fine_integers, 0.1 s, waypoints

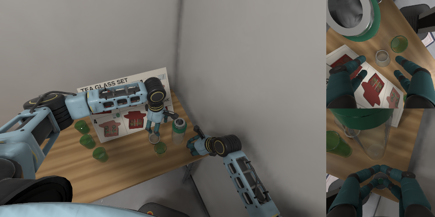R 461 -40 62, 28 45 -85, 84 -54 -1, 0, tips 18 -6 128, 19 5 127, -19 12 130, -19 -12 130. L 469 129 142, -4 -2 -100, -99 15 3, 62, tips 19 39 131, 19 -39 131, -19 -39 131, -19 39 131. Base. Head 16 52. Camera 150 2 722, 58 18 -80, 28 -96 -2
46088,-4014,6207,-24400,-13334,-6896,0,1827,-612,12809,1857,544,12741,-1857,1217,13014,-1857,-1238,13025,46939,12941,14197,20222,-23464,-84,6218,1872,3901,13084,1857,-3937,13090,-1857,-3923,13095,-1857,3928,13122,0,0,0,2840,9074

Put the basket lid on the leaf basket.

45911,-4228,12311,-24715,-12204,-6725,796,1827,-1245,13151,1857,1180,13165,-1857,1236,13119,-1857,-1150,13133,46379,15074,10169,15685,-27176,43,6293,1871,3920,13085,1857,-4004,13089,-1857,-3907,13104,-1857,3954,13123,-34,41,-8,2941,9106
